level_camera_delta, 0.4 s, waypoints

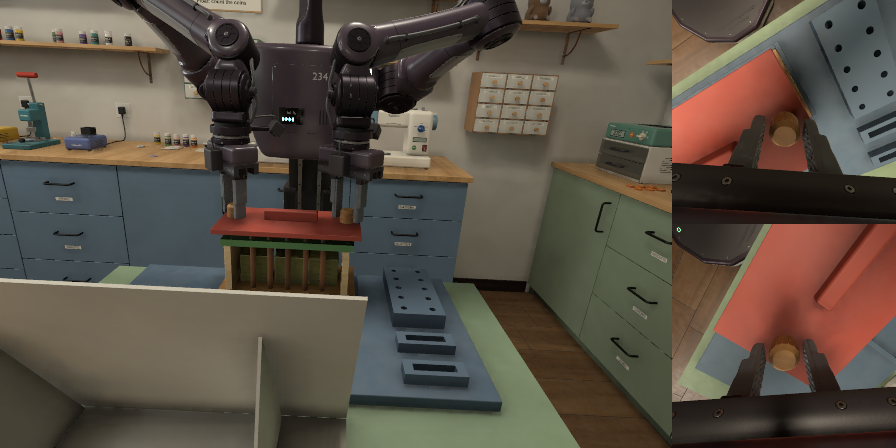R -179 227 708, 0 100 0, 63 0 -78, 37. L 32 225 705, 0 100 0, 81 0 -58, 37. Base. Camera 409, 2 33 94, 100 -5 0

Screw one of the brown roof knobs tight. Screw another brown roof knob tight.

R500499500500500500463 L500500499500500500463 B500500500
